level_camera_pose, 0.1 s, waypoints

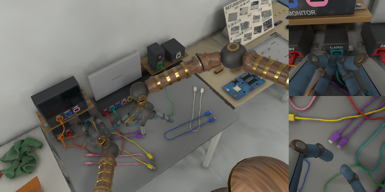R -62 1114 656, 0 100 0, -7 0 100, 28, tips 0 -24 163, 144 0 160, 0 24 163, -146 0 157. L -343 1143 674, -50 47 72, 43 -59 68, 2, tips 0 9 176, 10 0 176, 2 -12 177, -12 2 177. Base. Camera 1184, -4 80 60, 100 5 0
R484779414500600500493500600028t500500500i500500500m500500500r500500500 L414786418450547572543441568002t500500500i500500500m500500500r500500500 B500500500

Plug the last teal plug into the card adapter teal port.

R484780414501600500493500600028t500499500i503500497r501500500 L414786419450549572542442569000t500490493i483500489m498520487r520498487 B499500501
